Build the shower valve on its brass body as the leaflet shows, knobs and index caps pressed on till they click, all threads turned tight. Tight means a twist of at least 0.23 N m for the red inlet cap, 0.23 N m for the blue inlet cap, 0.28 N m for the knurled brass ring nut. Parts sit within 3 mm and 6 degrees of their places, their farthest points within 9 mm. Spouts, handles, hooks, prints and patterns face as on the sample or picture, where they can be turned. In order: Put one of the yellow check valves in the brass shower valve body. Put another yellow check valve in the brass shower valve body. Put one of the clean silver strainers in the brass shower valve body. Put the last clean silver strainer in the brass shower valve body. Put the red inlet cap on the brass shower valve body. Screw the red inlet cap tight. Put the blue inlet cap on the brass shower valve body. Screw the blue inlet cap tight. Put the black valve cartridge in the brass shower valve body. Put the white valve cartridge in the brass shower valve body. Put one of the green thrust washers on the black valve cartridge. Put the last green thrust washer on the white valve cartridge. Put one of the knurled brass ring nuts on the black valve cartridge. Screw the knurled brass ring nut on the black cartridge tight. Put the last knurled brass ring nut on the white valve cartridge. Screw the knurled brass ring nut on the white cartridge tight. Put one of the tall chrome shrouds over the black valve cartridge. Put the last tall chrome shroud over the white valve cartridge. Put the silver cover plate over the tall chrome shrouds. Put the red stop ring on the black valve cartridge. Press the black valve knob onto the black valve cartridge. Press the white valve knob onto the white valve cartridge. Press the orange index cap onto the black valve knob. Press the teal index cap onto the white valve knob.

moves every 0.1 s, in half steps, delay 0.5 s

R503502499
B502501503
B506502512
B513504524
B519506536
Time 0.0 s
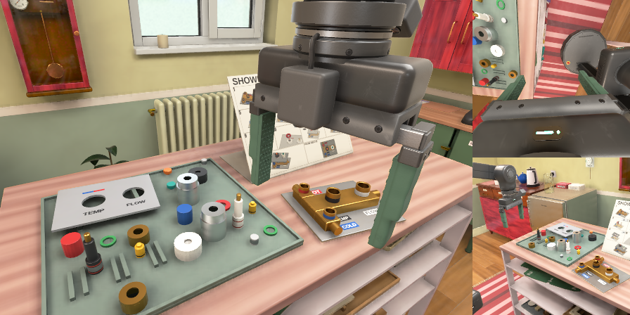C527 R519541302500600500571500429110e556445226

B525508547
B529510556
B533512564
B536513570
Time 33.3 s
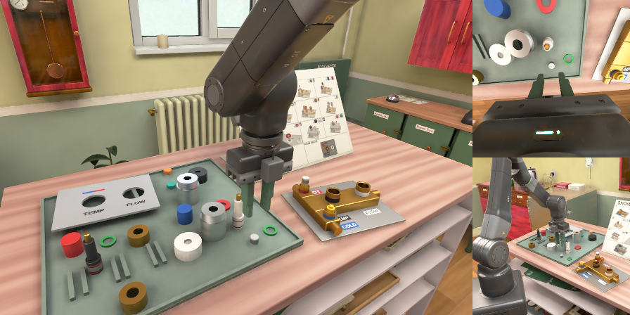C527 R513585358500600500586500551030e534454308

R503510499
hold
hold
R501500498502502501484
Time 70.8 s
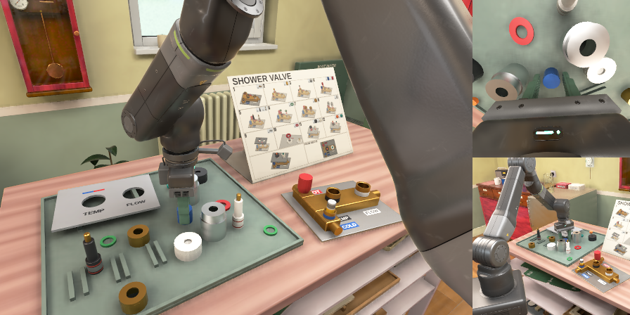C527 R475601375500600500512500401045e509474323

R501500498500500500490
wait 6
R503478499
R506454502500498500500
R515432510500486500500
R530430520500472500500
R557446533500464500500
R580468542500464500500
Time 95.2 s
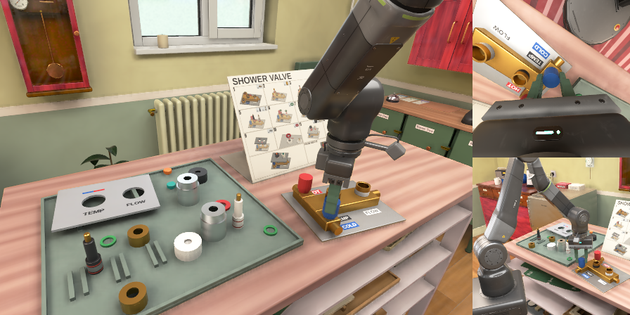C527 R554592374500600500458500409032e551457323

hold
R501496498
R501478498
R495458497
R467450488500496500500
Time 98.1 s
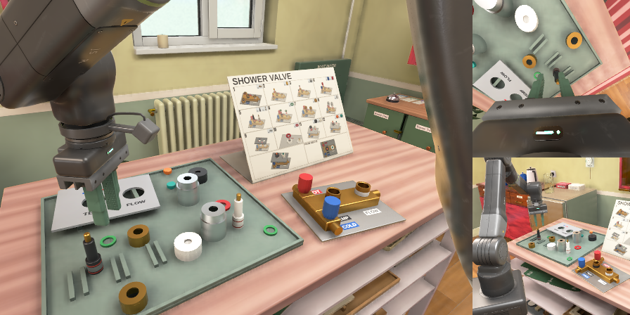C527 R451577342501600500490500401029e508463297

hold
hold
hold
R502502501
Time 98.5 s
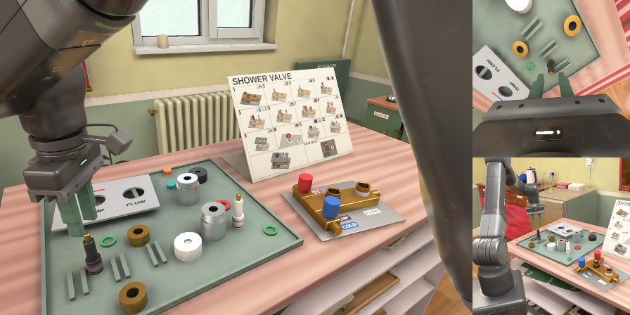C527 R442580340501600500495500400029e502466297

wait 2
R503500499
hold
R503504499
R503524499
R503546499
R503554499
R503550499
R503542499
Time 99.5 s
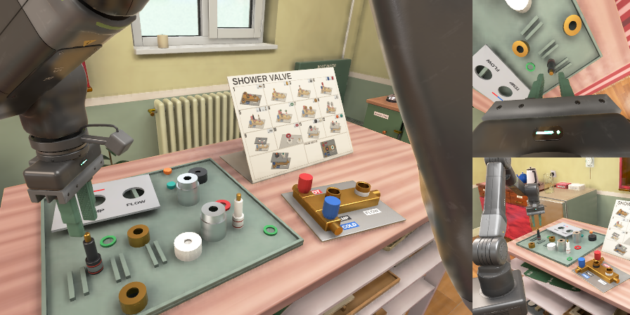C527 R442580340500600500495500400029e503466297

R503538499
R502528501
R502518501
R500508500
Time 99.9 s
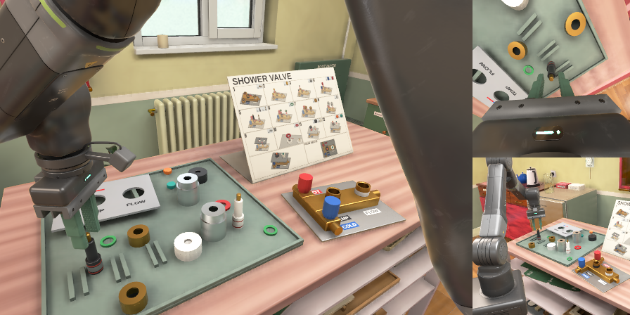C527 R442588340500600500495500400029e499469299

R501502498
hold
R503500499500500500471
hold
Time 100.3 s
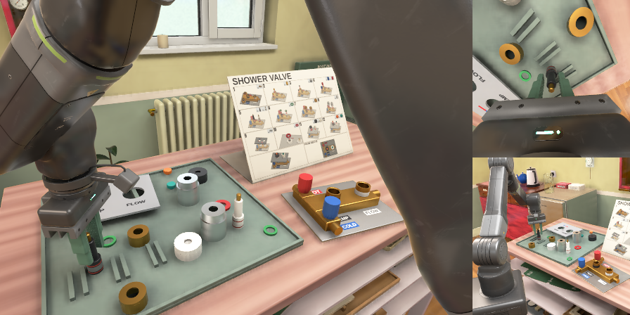C527 R442595340500600500495500400029e495473300

hold
hold
hold
hold
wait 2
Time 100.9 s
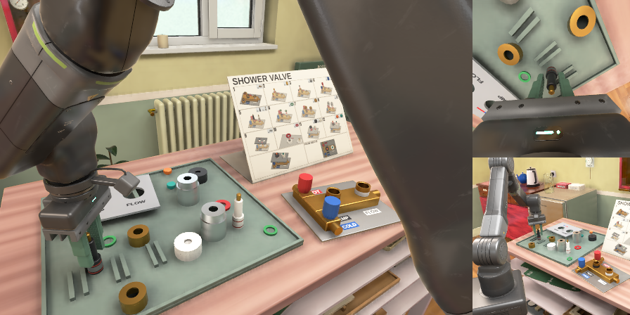C527 R442597340500600500495500400029e495473300

R506480499
R513458502
R538448508
R566452513
R587462517
R599474520
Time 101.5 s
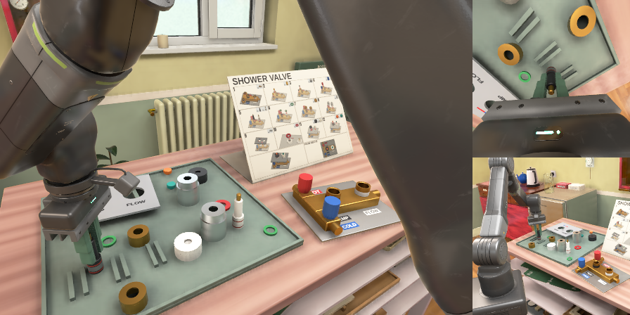C527 R442597340500600500495500400016e495473300

R604486521
R605490522
R605492522
R604492524
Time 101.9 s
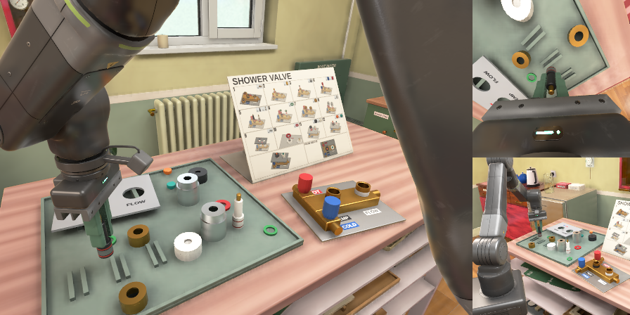C527 R449587341500600500495500400016e504466299

R604492528
R604490531
R602490534501502498500
R601492536
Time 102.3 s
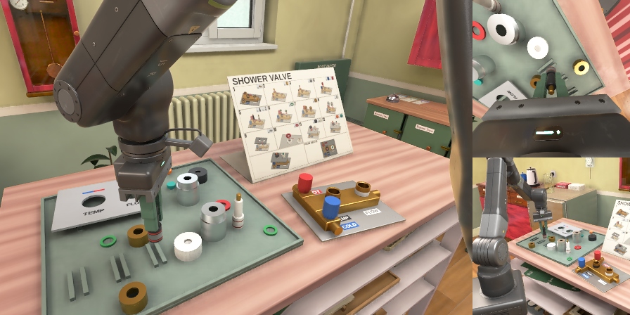C527 R471583346500600500495500400016e517458300

R599492539
R598492544
R597492550
R595492552
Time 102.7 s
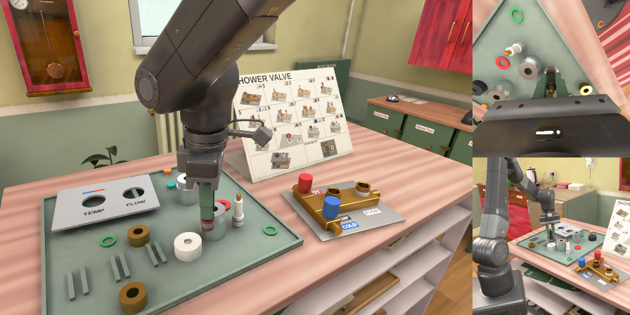C527 R490581351500600500495500400016e529454301

R593492555
R591492558
R590492560
R588494559
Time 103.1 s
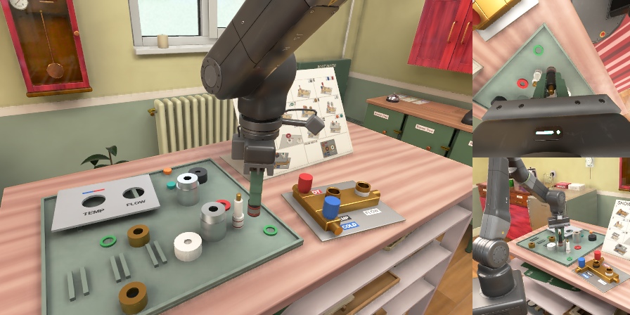C527 R514579360500600500495500400016e539451304

R588498559
R587506558
R573518549
R553528535
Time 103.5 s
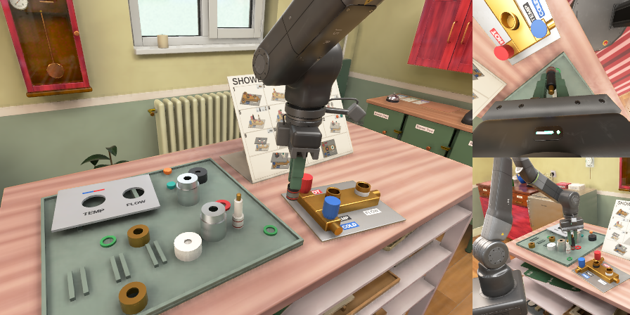C527 R534577372500600500495500400016e546451309

R530532520
R512530508
R503518499
hold
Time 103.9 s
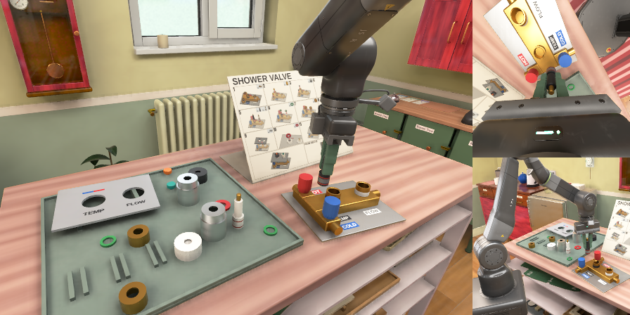C527 R551576383500600500495500400016e553454318

hold
hold
hold
hold
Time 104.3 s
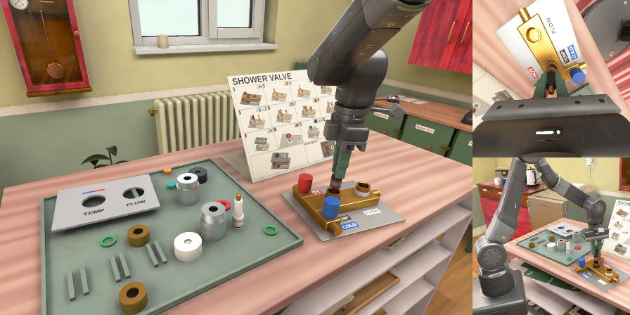C527 R561583390500600500495500400016e555458326

R499500497
hold
R499500497
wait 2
R499504497
R499510497
R501520498
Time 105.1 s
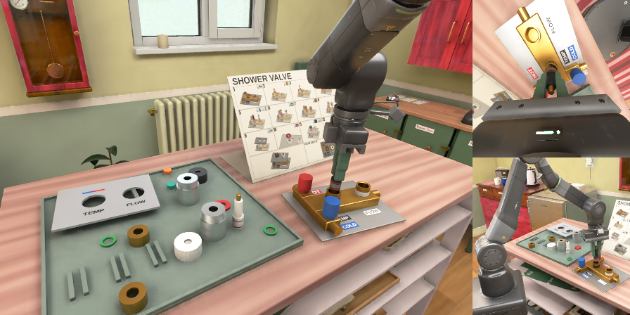C527 R561583390500600500495500400016e555458326

R501530498
R501528498
R501526498
R501526498
R499524497
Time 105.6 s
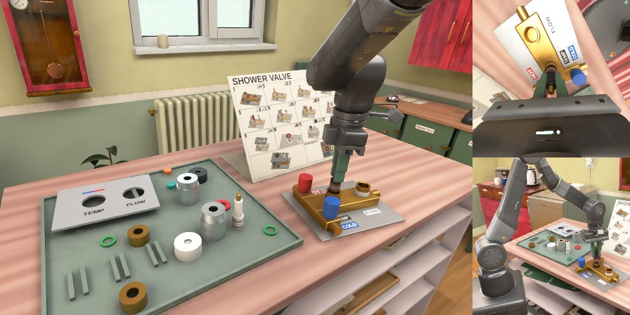C527 R560584390500600500495500400016e555458326

R499522497
R499522497
R501526498
R501528498
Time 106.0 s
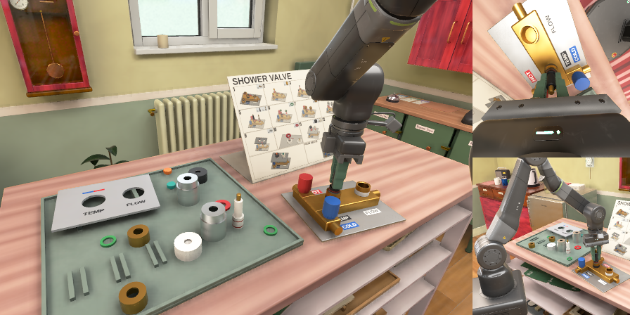C527 R561589390500600500495500400016e554460330

R501530498
R499532497
hold
hold
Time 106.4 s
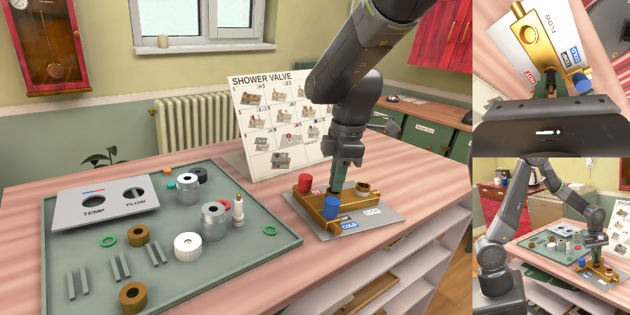C527 R561591390500600500495500400016e554461331

R499520497
R499510497
R499504497
R501502498500500500510
R501500498500500500509
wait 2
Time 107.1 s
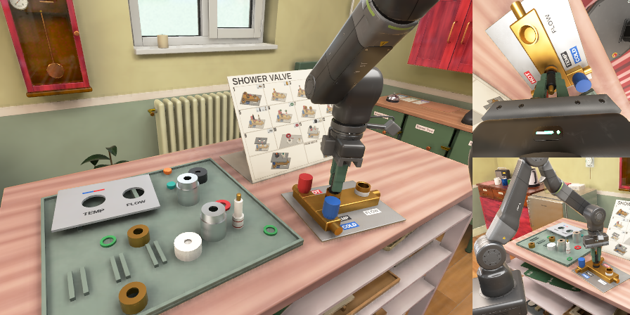C527 R561591390500600500495500400016e554461331

R499496497
R499478497
R499454497
R497430498
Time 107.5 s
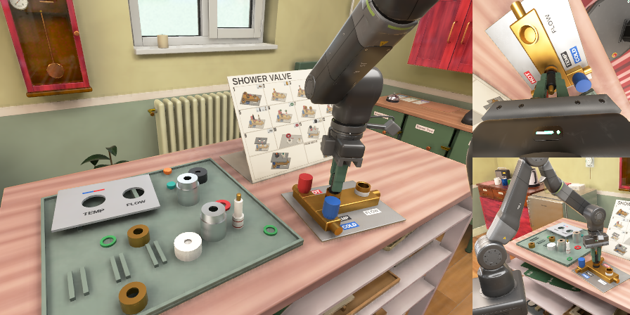C527 R561591390500600500495500400016e554461331

R486420493
R450440481
R415470470500502500504
R395494463
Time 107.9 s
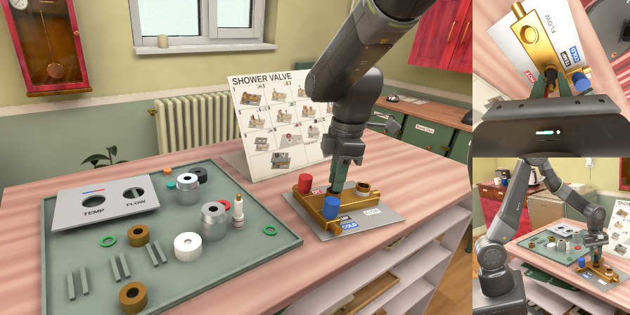C527 R561589390500600500495500400025e554460329

R393504462
R393508462
R393510462499500502500
R393514462
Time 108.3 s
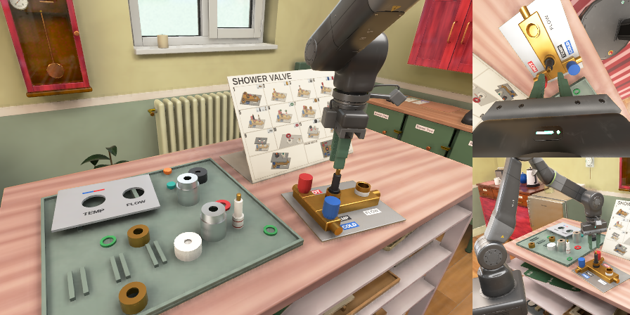C527 R556574388500600500495501400025e554454318

R397516463
R411518467
R430520475
R455524484
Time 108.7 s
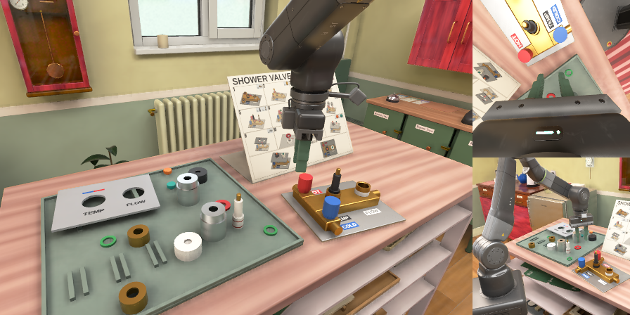C527 R533573381501600500494501400029e546453313

R475524491
R491514496
R499506497
hold
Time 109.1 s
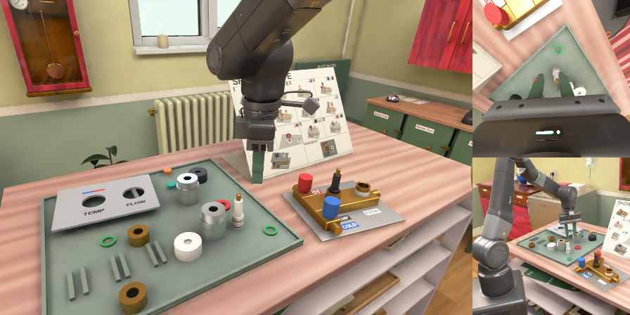C527 R511576373501600500494500400029e536454311

hold
hold
hold
hold
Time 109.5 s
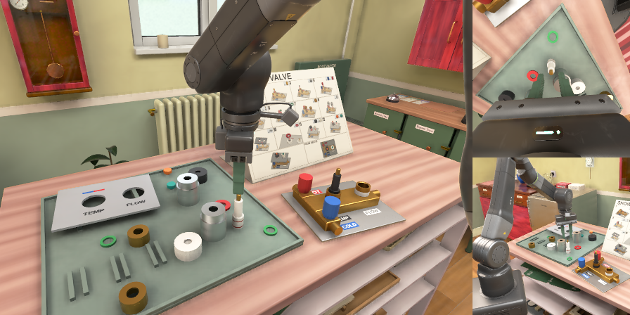C527 R504580371500600500494500400029e532456312

R503500499
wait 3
R504524498
R504548498500502500500
R503556499
R501550498
R501544498
R501538498
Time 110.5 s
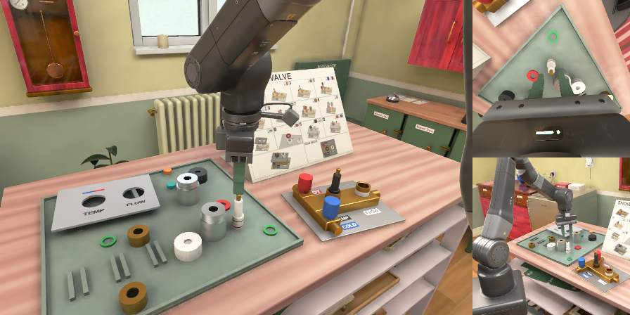C527 R504580371500600500494500400029e532456312

R501528498
R501516498
R503508499
hold
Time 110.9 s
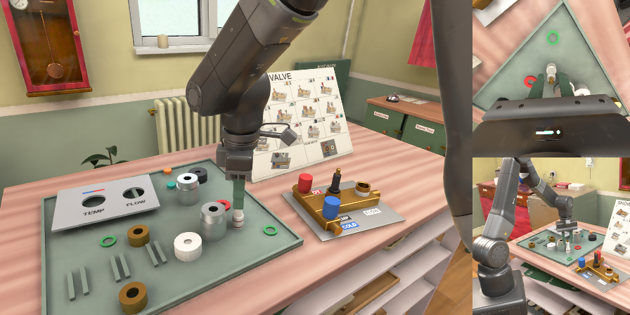C527 R505590371500600500493500400029e527460317

hold
R501500498500500500471
hold
hold
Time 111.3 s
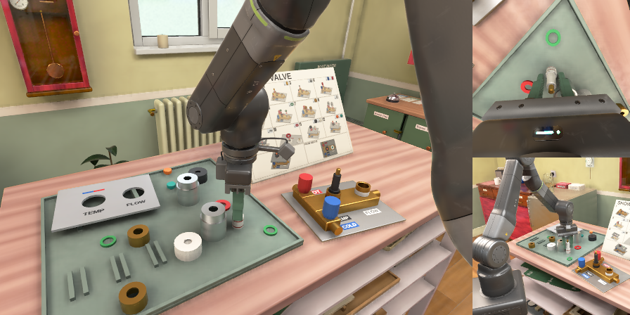C527 R504596371500600500493500400029e525463321

hold
hold
hold
hold
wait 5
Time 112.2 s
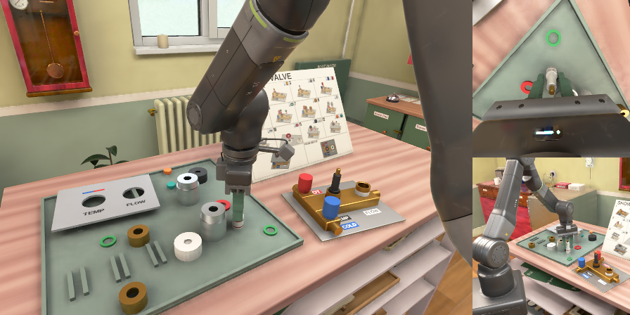C527 R504597371500600500493500400029e524464321

R506480499
R513458499
R535444502
R559444506
R580452510
R593460512
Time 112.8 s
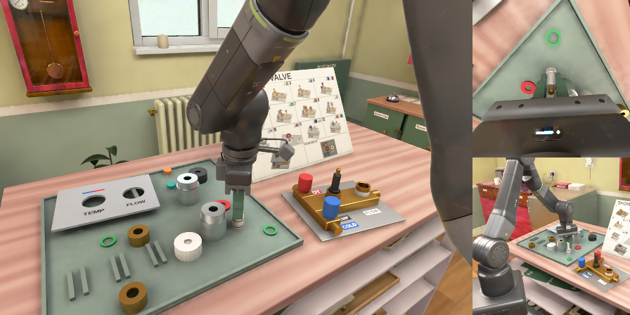C527 R505596371500600500493500400016e524464321

R600468512
R602474513
R604476514
R604476514
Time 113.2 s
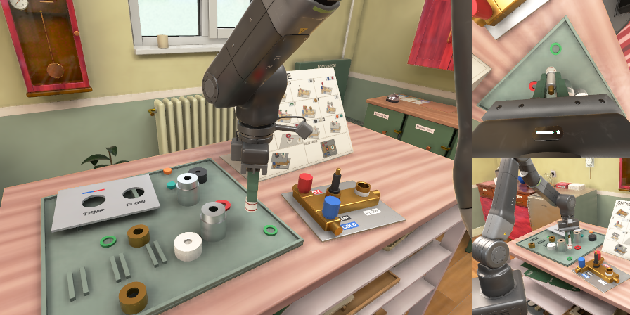C527 R513585372500600500493500400016e532458316

R603476515
R602478520
R602478524
R598476529
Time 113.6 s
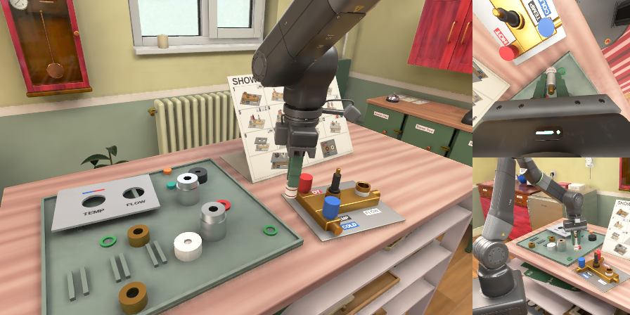C527 R535578375500600500493500400016e544453313

R590476541
R583484553
R567510562
R550536562
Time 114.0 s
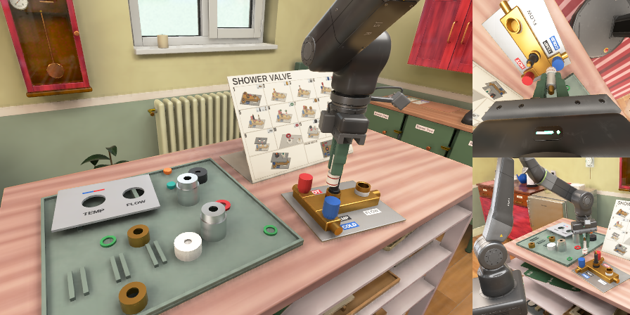C527 R556573379500600500493500400016e554451312

R529556543
R514562519
R504550505
R500536500
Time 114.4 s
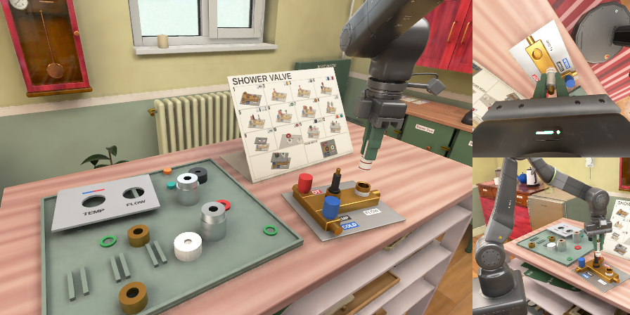C527 R575569389500600500493500400016e562453316

R499518497
R499506497
hold
hold
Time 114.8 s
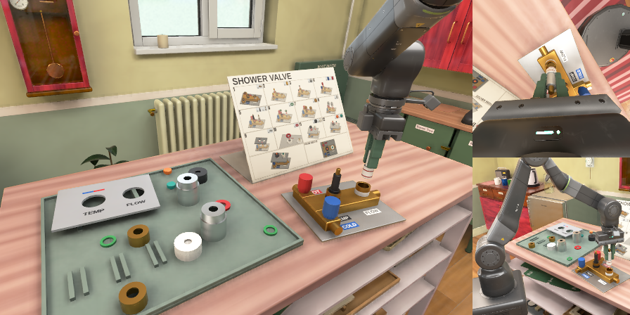C527 R581580397500600499493499400016e564460329

hold
hold
R497500498
hold
hold
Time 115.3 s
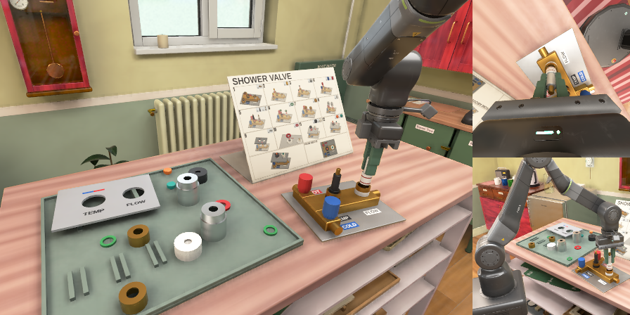C527 R581583397500600500493500400016e565461332

hold
R499504497
R499510497
R501522498
R501530498
R501528498
R499526497
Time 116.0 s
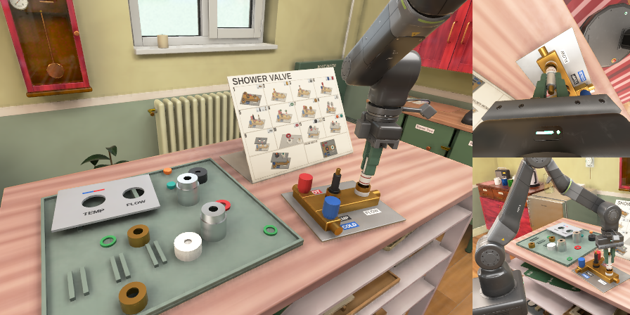C527 R581583397500600500493500400016e564461332

R499526497
R499526497
R499522497
R499522497
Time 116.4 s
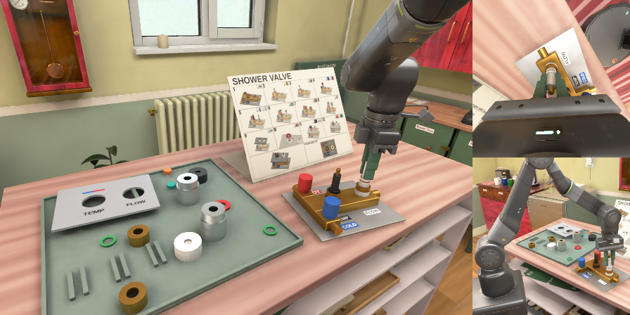C527 R581587397500600500493500400016e564463334

R499528497
R499530497
R499532497
R499534497
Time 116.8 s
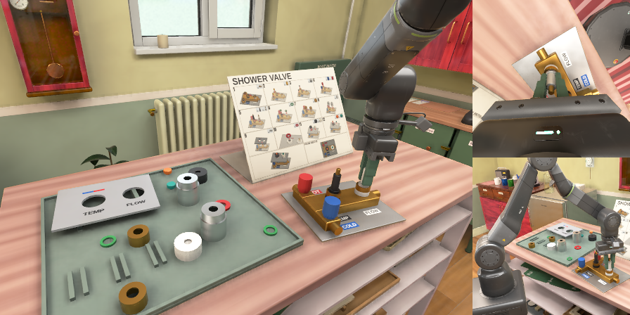C527 R581591397500600500493500400016e564465336

hold
hold
R499522497
R499510497
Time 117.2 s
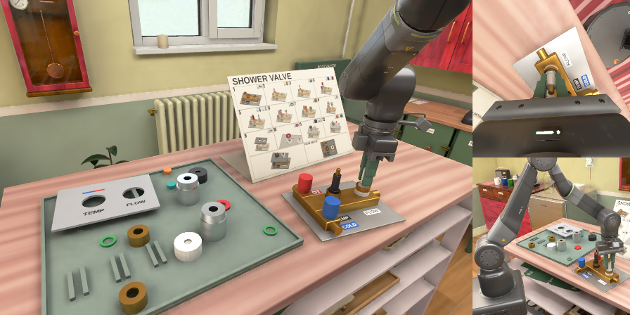C527 R581591397500600500493500400016e564465337

R499504497
R499502497500500500510
R499500497500500500509
hold
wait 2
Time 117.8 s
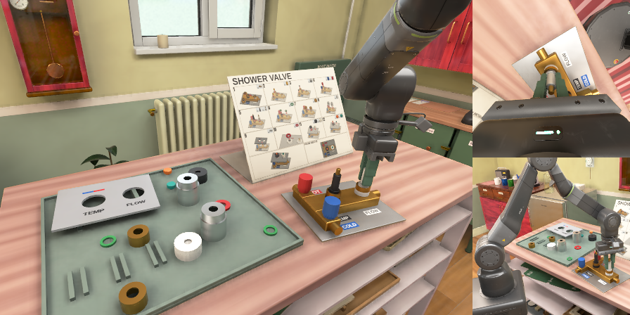C527 R581591397500600500493500400016e564465336

hold
R501498498
R501478498
R498454499
R498432499
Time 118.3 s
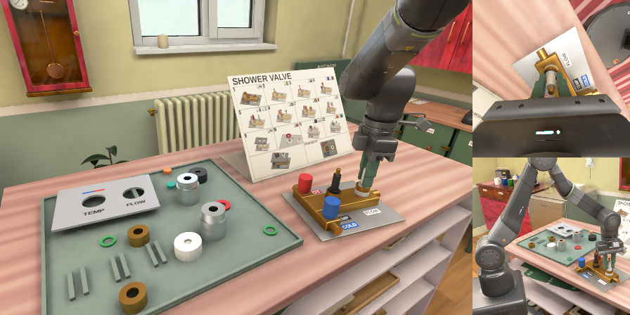C527 R581591397500600500493500400022e564464336

R492420494
R463430487
R428450478500500500517
R406480471
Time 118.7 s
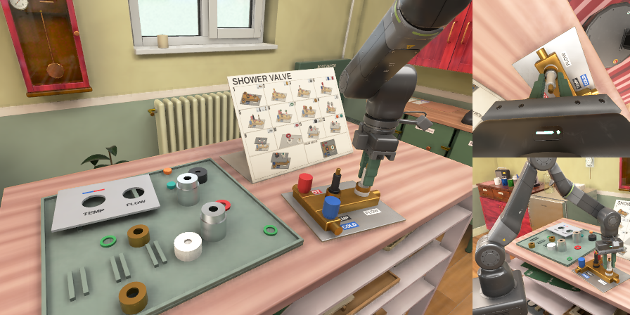C527 R581589397500600500493500400025e564463335

R398500468
R397514467
R397518467
R397520467
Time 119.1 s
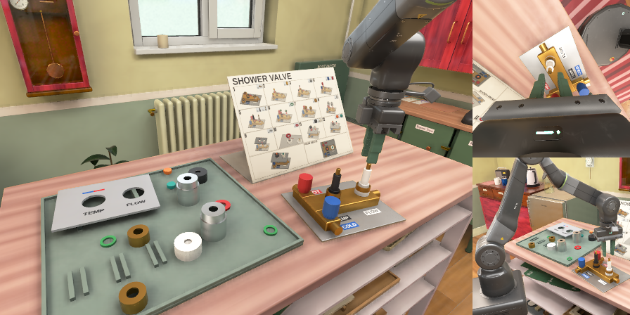C527 R578573396500600500493500400025e563457325

R397520467
R398520468
R398520468
R398520468
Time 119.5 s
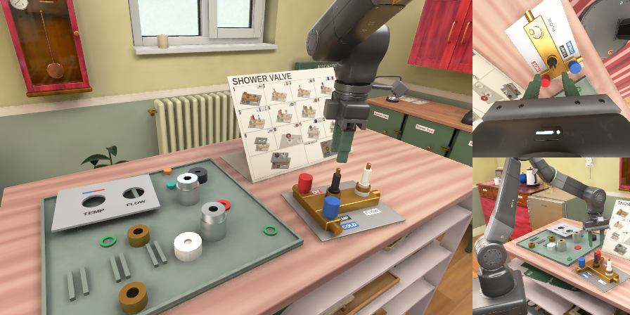C527 R556571390501600500493500400042e554454318

R398520468
R397520470
R397520470
R398520468
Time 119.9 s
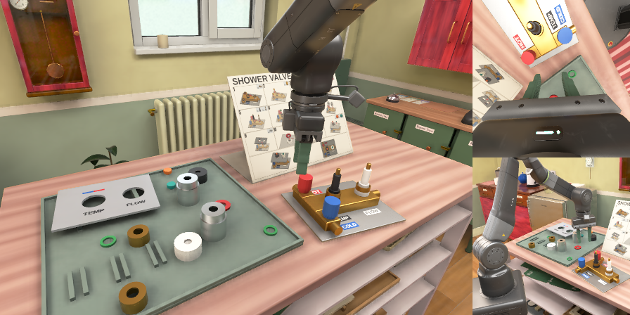C527 R534575383501600500493500400042e545455316

R398518468
R398520468
R398520468
R398520468
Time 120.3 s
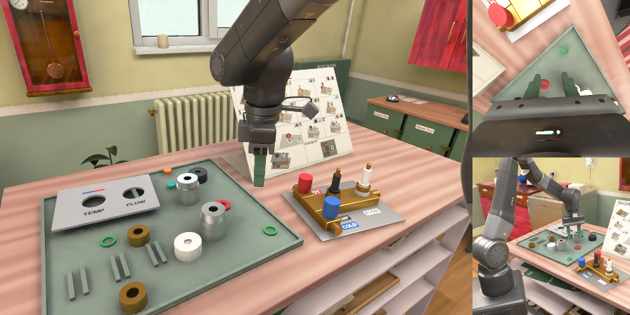C527 R512579377501600500493500400042e534457315

R398518468
R400518470
R400520470
R400522470
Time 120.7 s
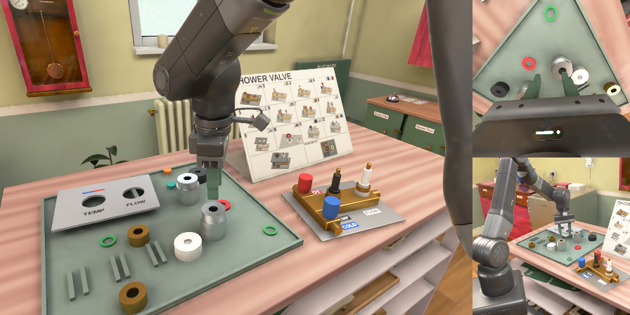C527 R492583372501600500493500400042e523461314

R403524469
R417526473
R435526478
R458526487
